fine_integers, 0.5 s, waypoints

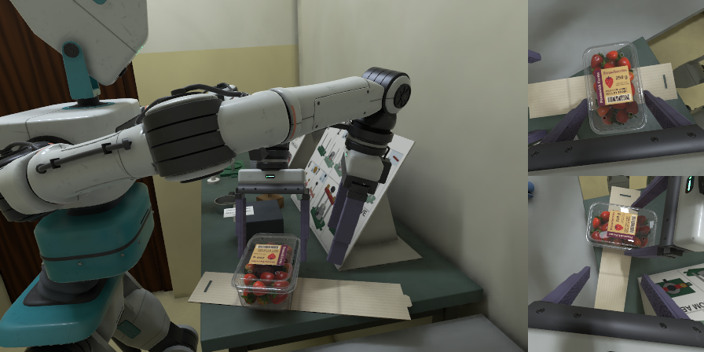R 525 -242 124, -25 8 -97, 30 95 0, 108. L 418 -177 67, -10 -32 -94, -95 30 0, 112. Base. Camera 356 -748 424, 9 94 -32, 99 -12 -6
52468,-24247,12426,-4394,-28470,-559,10778,41775,-17658,6716,16855,-23017,2971,11212,0,0,0

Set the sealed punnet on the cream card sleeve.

53572,-24523,8561,-4393,-28469,-556,10778,41627,-17690,5590,16839,-23003,2990,10199,0,4,0
